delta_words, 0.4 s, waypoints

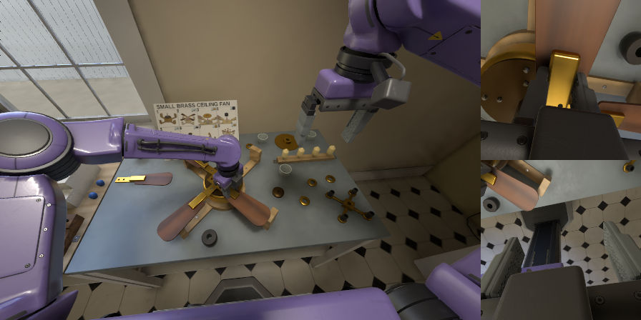R 175 215 259, 0 100 0, 100 0 9, 94. L -37 516 310, 0 100 -1, -63 -1 -78, 30. Base. Camera 676, 0 75 67, 100 0 0

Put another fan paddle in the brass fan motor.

R right 1 L right 57 down 15 near 8 tipaway 0 close 10
